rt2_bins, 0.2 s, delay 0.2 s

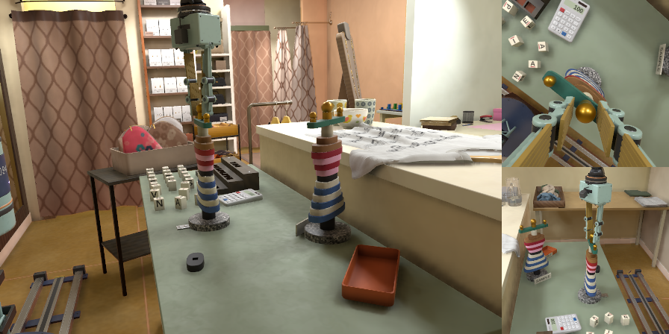R 713 -223 349, 0 -1 -100, 50 -87 1, 37. Base. Camera 503 -1323 416, 29 93 -22, 95 -31 -4

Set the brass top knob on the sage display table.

0 128 128 128 128 128 132 226 128 128 128
